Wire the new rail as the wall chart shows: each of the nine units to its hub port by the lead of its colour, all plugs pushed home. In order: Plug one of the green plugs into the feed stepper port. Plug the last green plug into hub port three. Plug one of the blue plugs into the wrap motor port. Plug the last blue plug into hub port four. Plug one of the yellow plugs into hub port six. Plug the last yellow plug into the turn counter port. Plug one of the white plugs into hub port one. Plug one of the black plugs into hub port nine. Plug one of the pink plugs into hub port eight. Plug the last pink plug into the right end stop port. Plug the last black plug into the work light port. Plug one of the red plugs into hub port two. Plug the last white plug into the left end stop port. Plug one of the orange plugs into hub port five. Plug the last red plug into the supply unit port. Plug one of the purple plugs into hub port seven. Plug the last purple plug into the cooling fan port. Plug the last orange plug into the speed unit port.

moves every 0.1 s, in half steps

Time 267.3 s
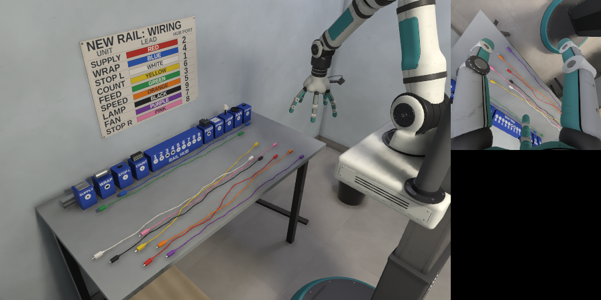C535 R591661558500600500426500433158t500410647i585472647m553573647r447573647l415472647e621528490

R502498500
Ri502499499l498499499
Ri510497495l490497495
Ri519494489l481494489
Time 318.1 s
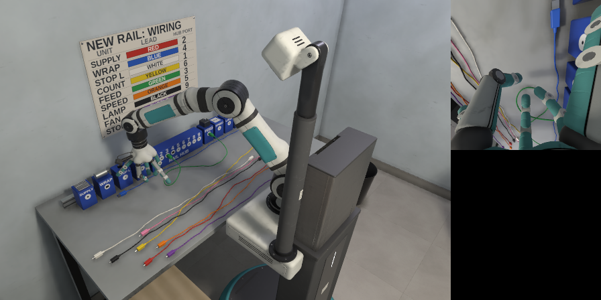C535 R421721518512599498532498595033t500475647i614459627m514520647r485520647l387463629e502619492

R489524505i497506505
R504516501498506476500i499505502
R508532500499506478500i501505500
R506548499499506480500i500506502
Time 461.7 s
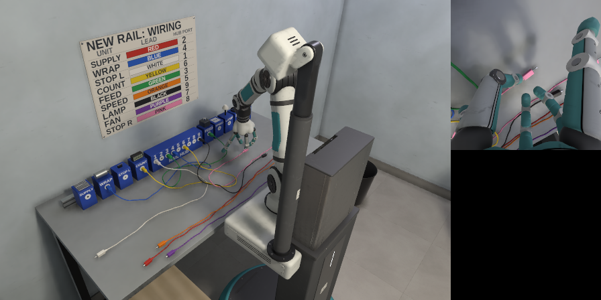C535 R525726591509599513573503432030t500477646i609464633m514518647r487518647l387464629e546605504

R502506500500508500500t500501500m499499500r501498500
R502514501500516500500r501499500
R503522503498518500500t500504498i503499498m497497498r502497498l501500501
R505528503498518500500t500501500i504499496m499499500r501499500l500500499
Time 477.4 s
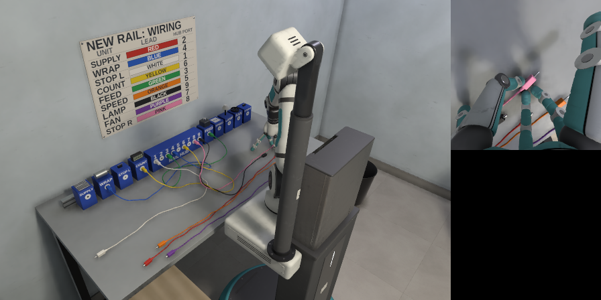C535 R563736603511599511561502421016t500484647i613463629m510513647r491513646l388463629e556610518

R500504500t500506500m497495500r502497501
Rt500506500m497495500r502497501
Rt500502499m498498499r499500500
R500498500t500506496i497501503m496495496r501497498l501501502
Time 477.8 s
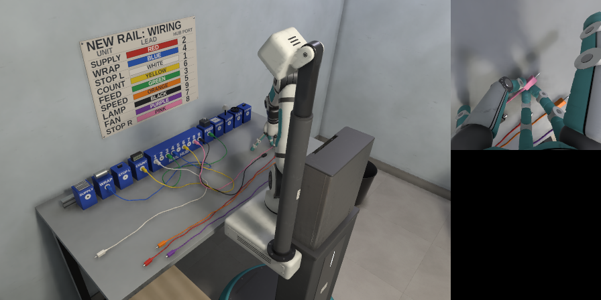C535 R563736603511599511561502421011t500487648i613463629m508511648r493511647l387463629e556610518

R502490500t500509494i494502505m494492494r503494496l504502504
R502476500i494502505m495493495r504494496l506502505
R500464498t500506496i494502505m497494496r503496497l506502505
R500458498i494502505l506502505
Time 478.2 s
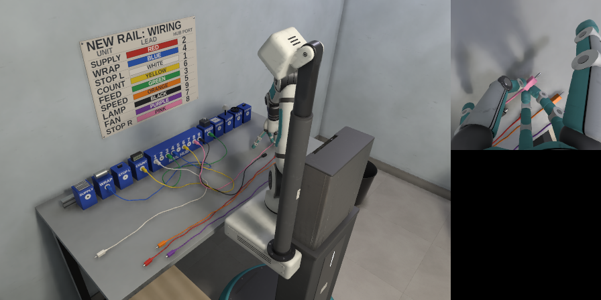C535 R563731603511599511561502421009t500488647i606465635m507511647r493510646l393465634e556609515

R500458500i494502505l506502505
R502474500i494502504m496495497l506502504
Ri494502504l506502504
Ri494502504l506502504
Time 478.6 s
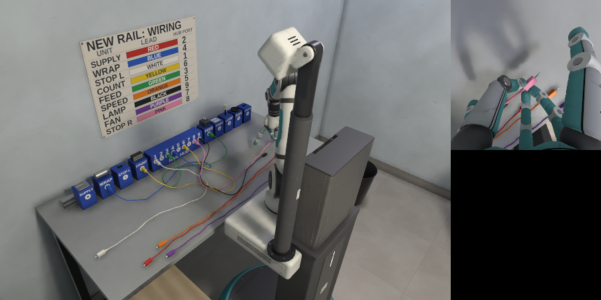C535 R563726604511599511561502421010t500488646i599468640m507511647r493510646l400468639e556607512

Ri493502504l507502504
R500496500i493502504l507502504
R504480509500496502500l506502503
R510462522500490502500i496501502l505502503
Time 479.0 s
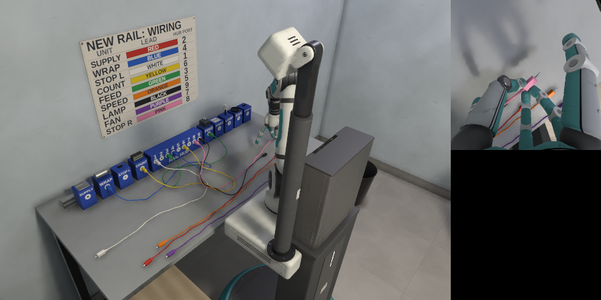C535 R564725605510599511562503421010t500488646i592470644m507511647r493510646l407470643e556607512

R515454537499480504500
R519456551499466506500
R523464562502456508500
R522472567504448507500t500508496i499501500m496493496r504495497l501500500
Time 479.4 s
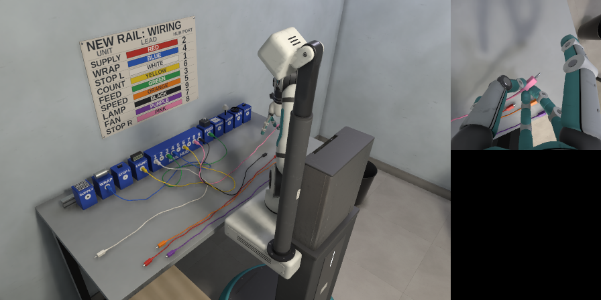C535 R567716616503599513579506438010t500488646i590470645m507511647r493510646l410471645e559609516

R519478568506444509500t500509495m495492495r504494496
R516482566508442508500r505494496
R511488563510440508500
R508492560512440507500
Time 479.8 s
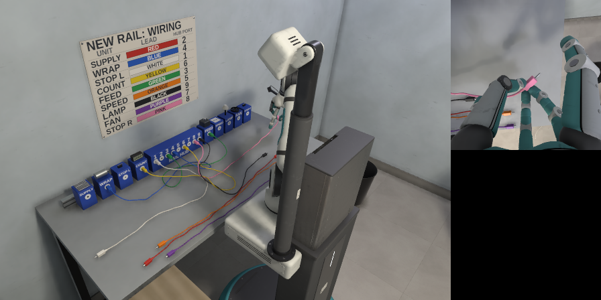C535 R570712632488598517598514484009t500488646i589471645m507511647r493510645l411471645e563615526

R503494555514442507500
R498494552516442506500
R491496549518442506500
R486500545520444505500t500507496m496493496r504496497
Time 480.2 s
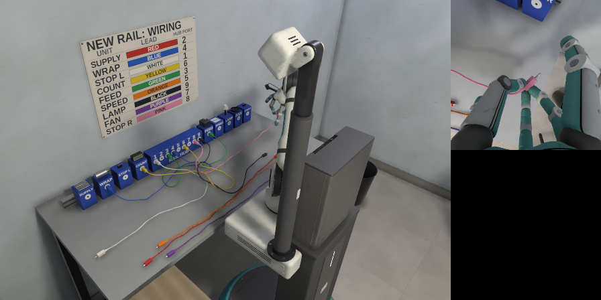C535 R569711644476595520594518529009t500488646i589471645m507511647r493510645l411471645e566623534

R477504541522444505500t500508495m495493495r504495496
R468508537524444504500t500507496m496493496r504496497
R452518530524450504500t500506497m497494497r503497498
R438526523521458503500t500507496m496494496r504496497
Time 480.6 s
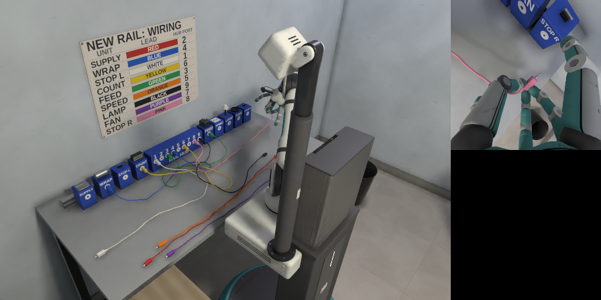C535 R562714652465591523577514563009t500488646i589471645m507511647r493510645l411471645e567629541

R434532516515470503500t500506497m497494497r503497498
R439532513509484502500
R454530513504494501500
R470524513
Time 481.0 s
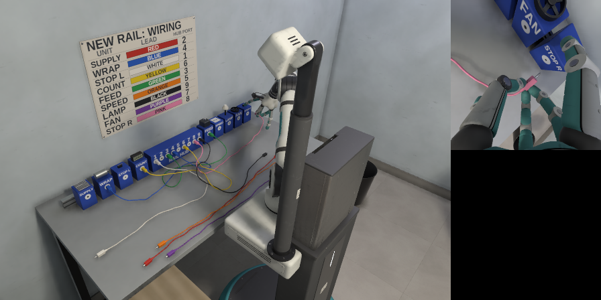C535 R548721656461589524566509574009t500487646i589471645m507510647r493510645l411471645e563633545

R485514506
hold
hold
hold
R500496498
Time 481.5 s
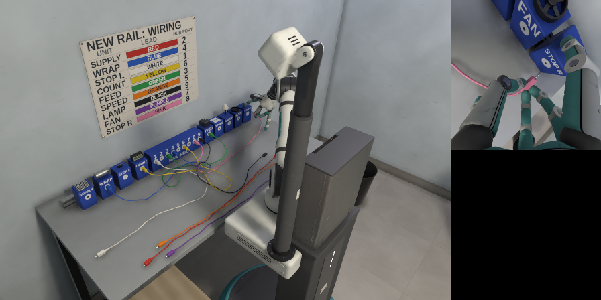C535 R546723657460589524566509574009t500487646i589471645m507510647r493510645l411471645e562635546

hold
R500494498
hold
hold
hold
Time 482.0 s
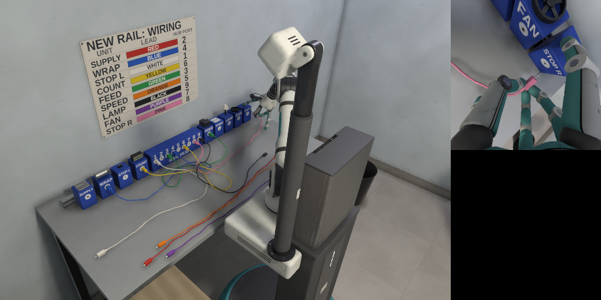C535 R546723657460589524566509574009t500487646i589471645m507510647r493510645l411471645e562635546

R493500504502498500500t499505498i501499500m497495497r503498499l499500499
R486502510t499503499i503499499m498496498r502499499l496499498
R486506510500498500500i506498497m498497498l493498497
R491508506i507498496r501499499l492497496
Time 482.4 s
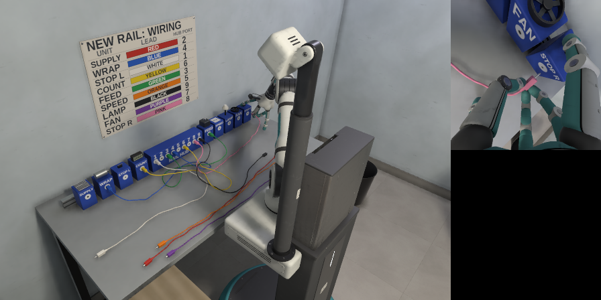C535 R544725659460589524565509575010t500487647i593470643m508511647r493510646l406470643e561637547

R495512503i507498496l493498496
R496512501i506498497l495498497
R498508499i505498497m499497498l496499497
Rt500503498l497499498
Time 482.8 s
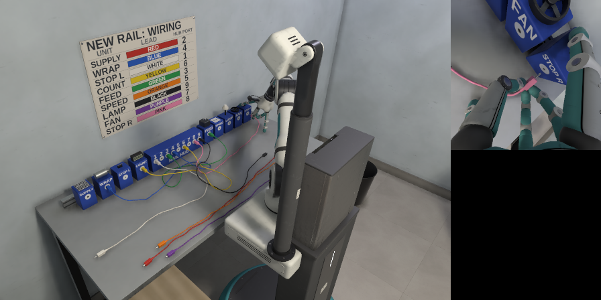C535 R543727660460589524565509575010t500487647i600468639m508511647r492511646l400468639e561639548

Ri502499498l497499498
Ri502499498l497499498
R498496500501498498500i503499498r501500500
R493498506l498499498
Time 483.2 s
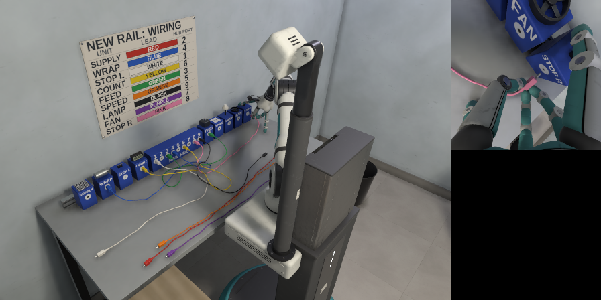C535 R543727660461589524565508576010t500487647i603466637m508511647r493511646l397467637e561639548

R490498509499498496500t500502499
R488498509i501500499r501499499l498499499
R489496507
R492492500499508496500
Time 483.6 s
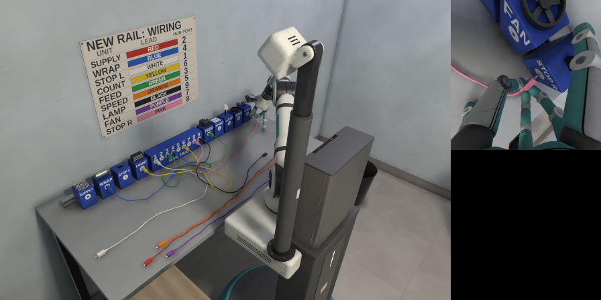C535 R541727662463590523565507576011t500487647i605466636m507511646r492511646l394465635e560641550

R493486496497514495500m500498499r502499499
R490484494496518493500l499500499
R493486496494518493500
R493486496494518493500
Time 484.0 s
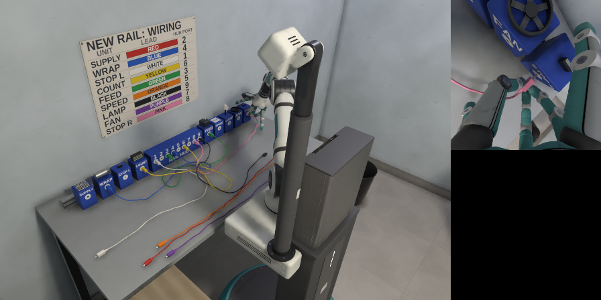C535 R540725662469592524573507568011t500486647i605466636m507511646r492512646l394466635e557639549

R493488496494518493500m500499500r501498499l501500500
R495490497l501500500
R498494499500504498500r501497499
hold
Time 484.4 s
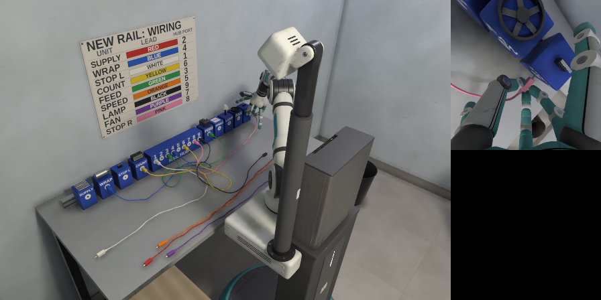C535 R539724661475594524579506561012t500486647i605466636m508511647r492512646l395466635e555638548

hold
R500498498502498501500t500505498i501500499m499497499r502495498l499500500
R500498500500488502500t499513493i499500501m495491495r506490494l501500501
R502500500500480500500t499521487i496501503m490485490r511484488l504501503
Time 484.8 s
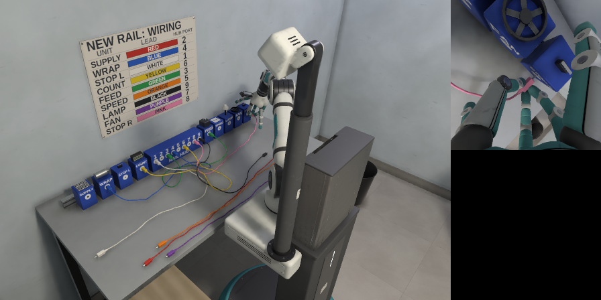C535 R539724661473594523577506564010t500487647i605466635m507510647r492511646l394465635e556638548

R502502500500476500500t499525482i494502504m488482486r513481484l506502504
R502498500500474500500i494502504l506502504
R500498500500484500500t499524483i494502504l506502504
R496498501t499524483i494502504m490482487r512482486l506502504
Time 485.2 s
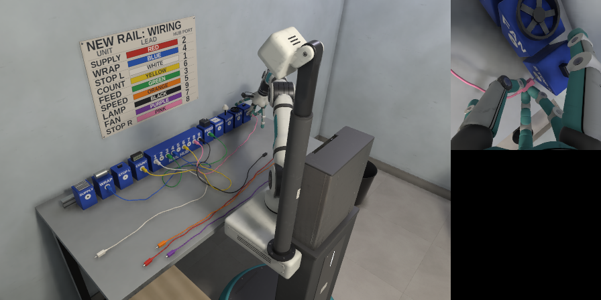C535 R539724662470594518565506575008t500488646i598468640m505510646r493510645l402468640e557642551

R492498502t499524483i493502504m491482487l507502504
R492498502t499524483i493502504l507502504
hold
R496500501t499524483i494502503m492482488l504502502
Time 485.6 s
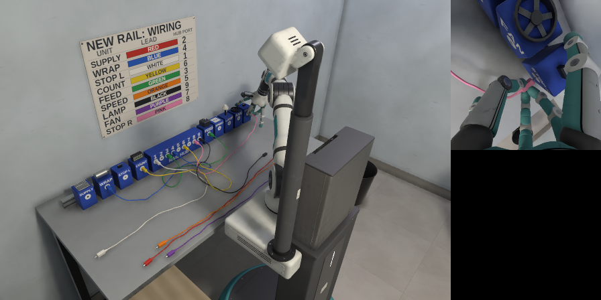C535 R539724662470594519565506575008t500488646i594469643m505510646r492509645l408470644e556643551

hold
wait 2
Rt499524483
Rt499524483m493482488
R498502499t499524483
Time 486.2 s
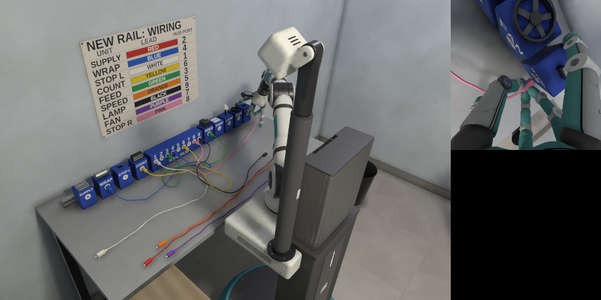C535 R538724663469593519565506575008t500488646i593469643m505510646r492509645l411471645e556643551

R497504497t499524483
R496506499t498524483
R494506501t498524483m493481488r513482485
R491504504t498524483
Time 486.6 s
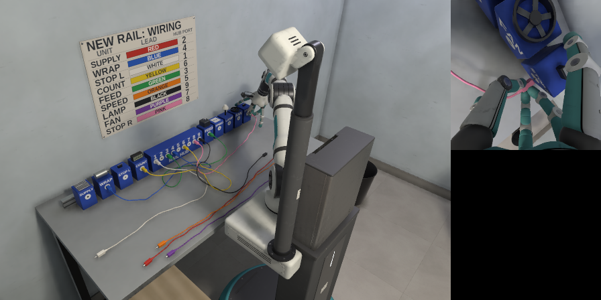C535 R538724663469593519565506575008t500488646i593469643m505510646r492509645l411471645e556643551

R489504505t498524483
R487504507t498524482m494482488
R485504508t498524482
R484506510m489482486r513484487
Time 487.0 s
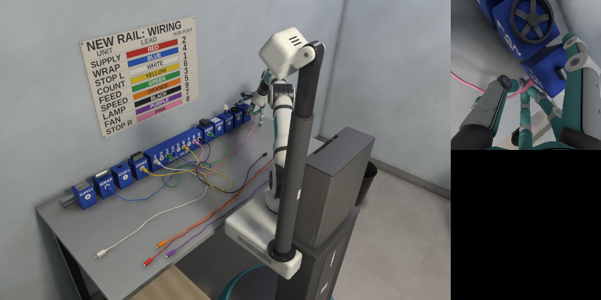C535 R538724663469593519565507576007t500488646i593468643m505509645r492509645l411471645e556645552

R482506511
R484504510
R489502507
hold
hold
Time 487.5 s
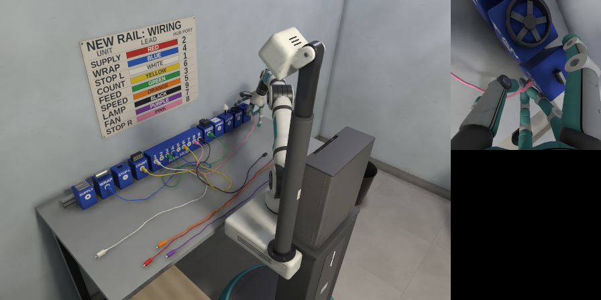C535 R537724664470594518566506575007t500488646i592470643m503510645r491509645l411471645e556646553

R498500500500500500500
hold
hold
R496500501
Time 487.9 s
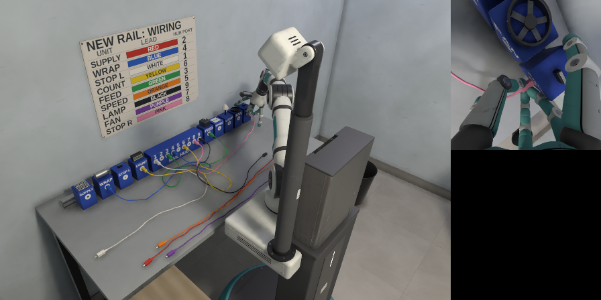C535 R537724664470594518565507575007t500488646i592470643m503510645r492509645l411471645e556645553

R500498498
hold
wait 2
R501496498m491482486r513484487
Rt500524483m490482486r512484487
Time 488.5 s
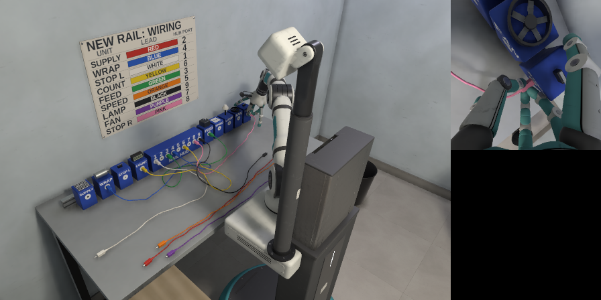C535 R537724664470594518565507575007t500488646i593470643m504510645r492509645l411471645e556645552

Rm491482486r511484487
hold
R500498498t500521486i497501502m492484488r509486489
R496500501t500509495i499500501m497493496r503494496
R489502507t500499500i499500500m502500500r498500500
R489502507i500501500m502501500r498501500
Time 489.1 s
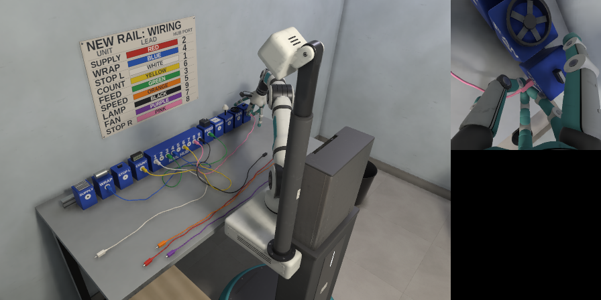C535 R537724664470594518566507575009t500486647i593470644m503510645r490509645l411471645e556646553

Rt500500499m504501500
R492502502t500501499m506502501r500501500
Rt500499499m507503502r500502500
Rt500498499i500499500m510505502r500503499
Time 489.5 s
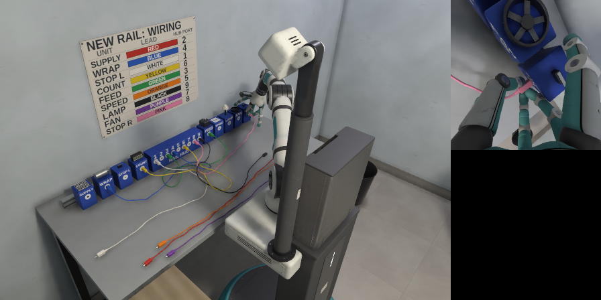C535 R537724665470593519566506575012t500485647i593470643m500510643r487510646l411471645e556646553

Rt500498499m511506503r501502499
Rm512506504
Rm513507505r502500500
Rm514507506
Rm515508507
R494494501t500500501m516508507
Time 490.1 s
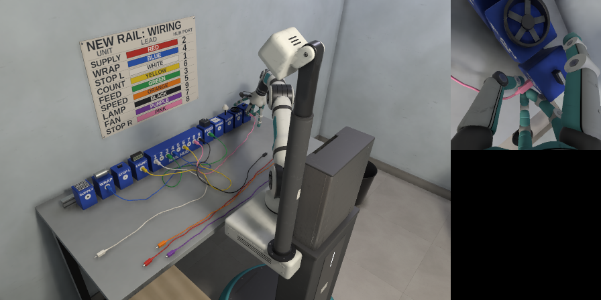C535 R537725664470593519566506575016t500482645i593470643m501512642r487513646l411471645e555646553

R494488501t500498501i503499498m518511507r501501500l496499498
R498478499t500497501i511497493m520512507r501503501l488496493
R501466494t500499500i513496492m521511506l487496492
R505458480500504498500t500496500i514496490m523512505r499504501l487496492
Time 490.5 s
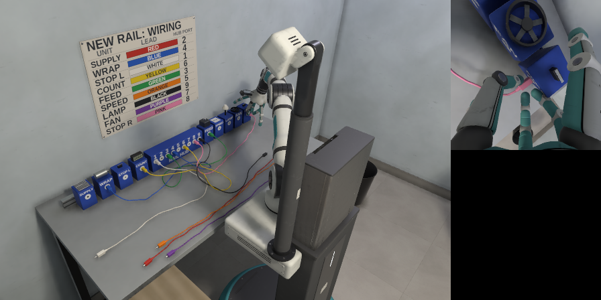C535 R537721664470593519566507575026t500480646i602467638m509522647r488515646l402468640e556644552

R507456463495512497500t500497500i509497492m519506502r498503500l490496493
R509460442491524498500m516501500r498503500l491497493
R511474425487536497500m499495498l493497494
R510482413487546497500m489493497
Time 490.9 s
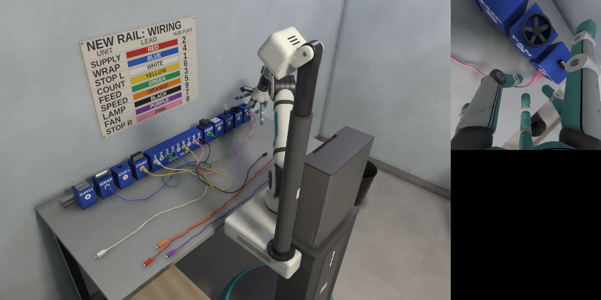C535 R539714653475595518579510561039t500477646i607465634m528526649r486518646l390464632e555630542

R508488405485552497500m487493498
R507494402485556496500m491495498l499500499
R507500402486556495500
R505502402486558495500m498499500
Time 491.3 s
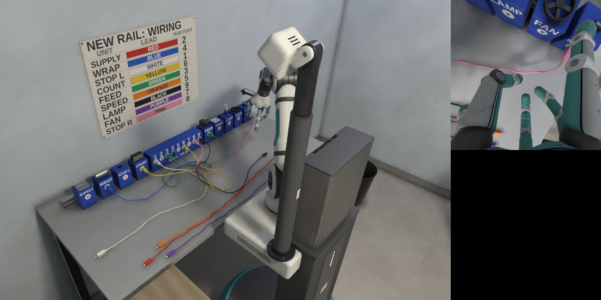C535 R541713632485597517597511522031t500477646i607465634m515519646r486519647l388463630e554615526

R505504404488560495500i504499496
R503506404490560494500
R503510404493558496500
R506512406495558495500
